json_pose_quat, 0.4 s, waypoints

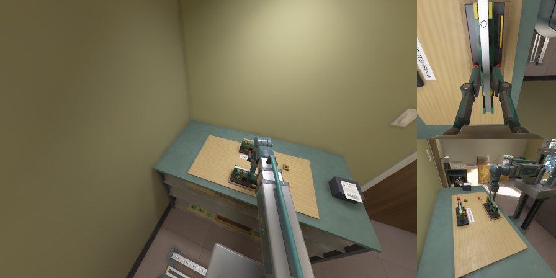R 568 134 138, 1 0 -100, -100 -1 -1, 21. Base. Camera 32 201 844, 68 27 -69, 37 -93 0
{"arm": {"position": [0.568, 0.134, 0.138], "rotation": [0.003, -0.709, 0.705, -0.001], "gripper": 0.021}, "base": [0.000, 0.000, 0.000]}

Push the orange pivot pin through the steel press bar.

{"arm": {"position": [0.572, 0.108, 0.173], "rotation": [0.001, -0.803, 0.596, 0.000]}}
